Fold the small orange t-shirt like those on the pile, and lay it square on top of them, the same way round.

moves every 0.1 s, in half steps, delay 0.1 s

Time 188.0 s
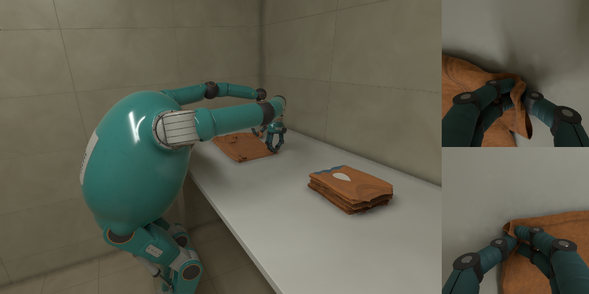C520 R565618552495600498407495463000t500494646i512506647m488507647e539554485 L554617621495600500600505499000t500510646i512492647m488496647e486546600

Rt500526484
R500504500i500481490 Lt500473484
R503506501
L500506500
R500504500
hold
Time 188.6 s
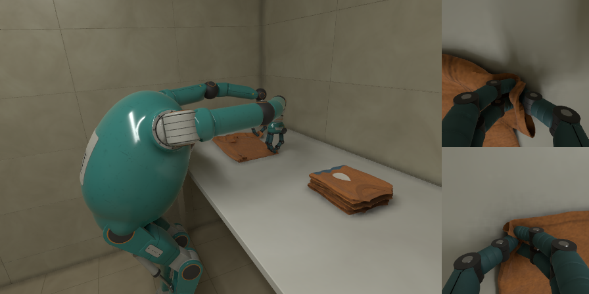C520 R565618552495600498407495463000t500495646i512506646m488507646e539555485 L554617621495600500600505499000t500508646i512493647m488497647e486546600

R500506500
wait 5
R500504500
hold
hold
R500502500 L498498501500498500500
R500498500502500499500 L496488500499496498500
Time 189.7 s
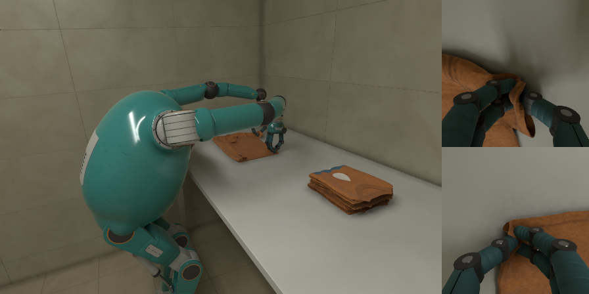C520 R565618552495600498407495463000t500495646i512506646m488507646e539555485 L553617621495600500600505500000t500508646i512493647m488497647e486546600

R500496500501500497500 L493478498500494496500m500520489
R500492500501500497500 L490470497500494496500
R500490500501500497500 L488468496500494496500
R500490500501498497500 L488470496499492496500
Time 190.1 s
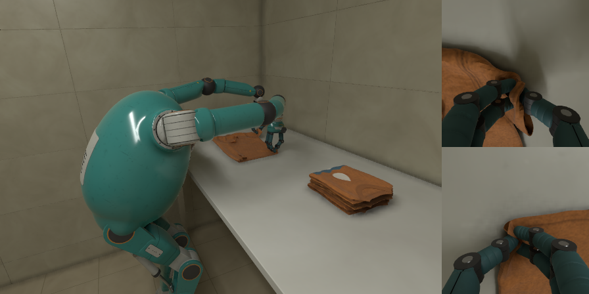C520 R565616552497600499407497463000t500495646i512506646m488507646e540554484 L552612621497600500600502504000t500508646i512493647m488497647e482541604

R500490500501498497500 L487472494499490496500
R498488501503500497500 L484474493499490498500
R497490499501500497500 L483478494499488498500
R497490499501498497500 L482480492500486500500
